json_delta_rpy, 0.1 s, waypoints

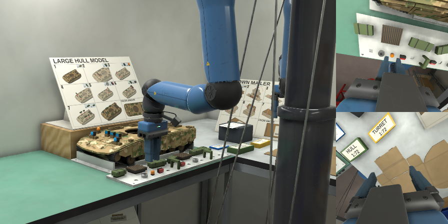R 272 -453 154, 0 0 -100, -26 -97 0, 94. L 317 205 62, 1 0 -100, 14 -99 0, 21. Base. Camera -776 1048 444, 76 -63 -16, -63 -77 3

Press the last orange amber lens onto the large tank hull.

{"right": {"position": {"x": 0.6, "y": -0.1, "z": -0.3}}, "left": {"position": {"x": -1.3, "y": -0.2, "z": -9.2}, "rotation": {"roll": -0.2, "pitch": 0.3, "yaw": -0.2}}, "base": {"forward": -0.5, "left": 0.1, "turn_left": 0.0}}
